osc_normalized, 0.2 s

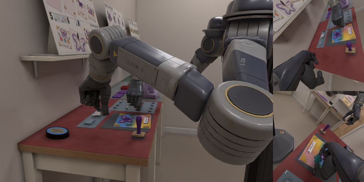R 415 -114 855, -1 -1 -100, -9 100 -1, 15, tips 17 26 107, 18 66 108, 7 45 63, -10 42 56, -22 41 51. L 467 233 948, 0 0 -100, -65 76 0, 12, tips 18 -28 107, 17 -67 108, 6 -43 74, -10 -40 66, -22 -39 59. Base. Camera 255 761 1144, 19 -96 -22, -98 -20 1

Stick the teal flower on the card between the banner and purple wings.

[-0.026, 0.248, -0.021, 0.012, 0.000, 0.022, 1.00, 0.000, 0.000, 0.000, 0.000, 0.000, 0.000, 0.000, 0.000, 0.000, 0.000, 0.000, 0.000, 0.000, 0.000, 0.000, 0.000, 0.003, -0.001, 0.000, 0.000, 0.000, 0.74, 0.000, 0.000, 0.000, 0.000, 0.000, 0.000, 0.000, 0.000, 0.000, 0.000, 0.000, 0.000, 0.000, 0.000, 0.000, 0.000, 0.000, 0.000]
